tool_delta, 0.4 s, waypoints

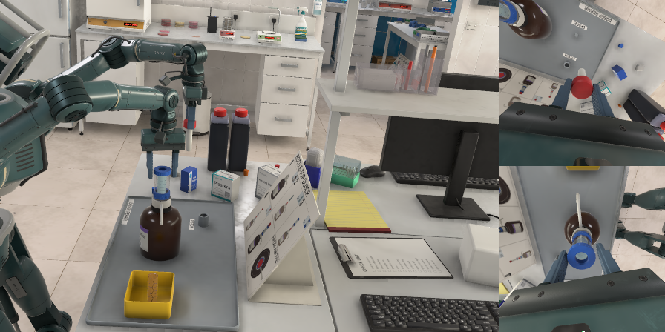R -180 639 1412, 1 100 0, -96 1 -28, 53. L -129 566 1633, 0 100 1, -18 -1 98, 37. Base. Camera 891, 3 39 92, 100 -9 0

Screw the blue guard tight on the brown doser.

R500500500500500389500 L500500500500500500496 B500500500
